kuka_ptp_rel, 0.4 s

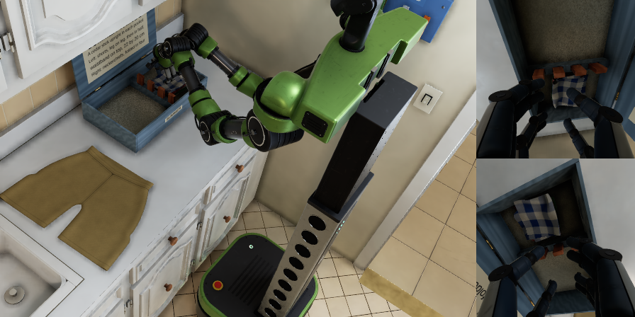R joints -11 29 86 162 73 22, 705 -142 182, 10 -2 -99, -97 22 -10, 33, tips 0 -26 146, 12 24 147, -12 24 147. L joints -25 37 72 -8 -64 -160, 709 -67 181, 8 -12 -99, 99 -14 10, 33, tips 0 26 146, 12 -25 146, -12 -25 147. Torso joints 729. Base. Camera -258 1092 1539, 28 -58 -77, -79 -59 15

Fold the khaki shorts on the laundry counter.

R: PTP_REL {A1 0.05, A2 -0.02, A3 0.03, A4 0.05, A5 -0.01, A6 -0.04}
R: GRIP(32.5)
L: PTP_REL {A1 -0.09, A2 0.01, A3 -0.09, A4 -0.10, A5 0.05, A6 0.10}
L: GRIP(32.8)
SET_base({forward -0.7, left 102.8, turn_left -0.09})
